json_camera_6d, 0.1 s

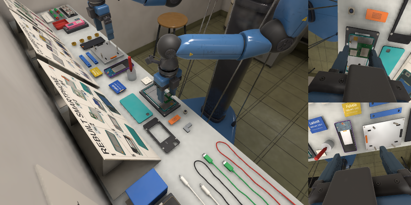R -222 -319 803, 2 63 78, -63 -60 50, 94. L 51 -29 714, 2 62 78, -79 49 -37, 50. Base. Camera 605, -2 -63 -78
{"right": {"position": [-0.222, -0.319, 0.803], "rotation": [-0.779, 0.500, -0.378, -0.626, -0.599, 0.499], "gripper": 0.094}, "left": {"position": [0.051, -0.029, 0.714], "rotation": [0.611, 0.611, -0.504, -0.792, 0.488, -0.367], "gripper": 0.050}, "base": [0.000, 0.000, 0.000]}

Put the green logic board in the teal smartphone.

{"right": {"position": [-0.222, -0.319, 0.802], "rotation": [-0.779, 0.500, -0.378, -0.626, -0.599, 0.499], "gripper": 0.094}, "left": {"position": [0.051, -0.030, 0.715], "rotation": [0.613, 0.607, -0.506, -0.790, 0.492, -0.367], "gripper": 0.046}, "base": [0.000, 0.000, 0.000]}
